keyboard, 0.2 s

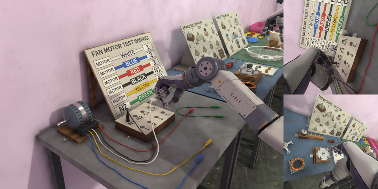R 596 253 1133, 0 100 0, -30 0 95, 96, tips 15 -12 123, 21 106 124, 4 106 125, -13 107 122, -28 104 102. L 64 405 757, -54 83 -15, 44 12 -89, 1, tips 18 -34 106, 19 -56 108, 7 -44 67, -10 -41 60, -22 -40 55. Camera 1326, 0 43 90, 100 0 0

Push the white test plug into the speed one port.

L> a22 r3 s1 k4 e2 j7 x1
